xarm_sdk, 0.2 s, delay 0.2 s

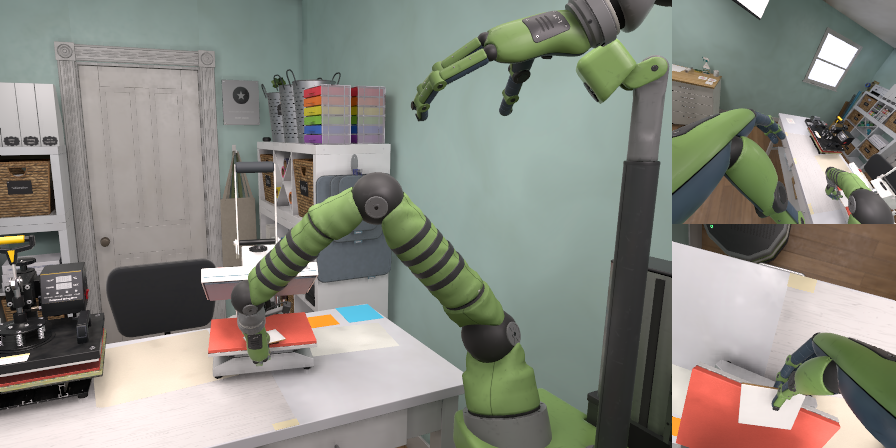R 465 -638 136, -30 -87 -38, 13 36 -93, 0, tips 14 33 147, 22 46 144, 7 49 144. L 352 22 713, 3 -77 -64, -100 -4 0, 118, tips 15 27 141, 23 -110 144, 6 -110 144. Camera 758 545 681, -38 -90 -18, -92 39 0
right.set_servo_cartesian([464.9, -637.6, 136.3, -112.2, 0.2, 160.8])
right.set_gripper_position(0)
right.move_thumb(14.5, 33.1, 146.7)
right.move_index(22.5, 46.5, 143.9)
right.move_middle(6.5, 48.7, 144.0)
left.set_servo_cartesian([351.8, 22.4, 713.1, -180.0, -50.3, -87.6])
left.set_gripper_position(850)
left.move_thumb(15.1, 27.5, 140.9)
left.move_index(23.2, -110.2, 143.8)
left.move_middle(6.1, -110.3, 143.7)

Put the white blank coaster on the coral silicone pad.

right.set_servo_cartesian([466.1, -648.5, 135.6, -112.2, 0.4, 161.0])
right.set_gripper_position(3)
right.move_thumb(20.1, 69.3, 139.6)
right.move_index(17.9, 26.0, 132.7)
right.move_middle(5.3, 34.8, 136.1)
left.set_servo_cartesian([351.7, 22.5, 713.2, -179.9, -50.3, -87.7])
